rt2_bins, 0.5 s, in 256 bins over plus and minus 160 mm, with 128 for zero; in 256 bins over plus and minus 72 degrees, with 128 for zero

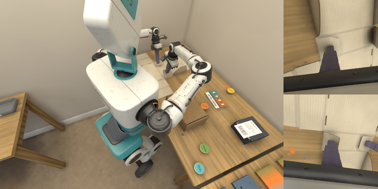R 496 130 58, 6 21 -98, 29 93 21, 0. L 551 298 20, -10 -32 -94, -28 -90 34, 0. Base. Camera -115 -381 794, 34 50 -80, 79 -62 -6

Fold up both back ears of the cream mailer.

0 133 144 95 138 125 128 255 128 128 128 128 128 128 255 128 128 128
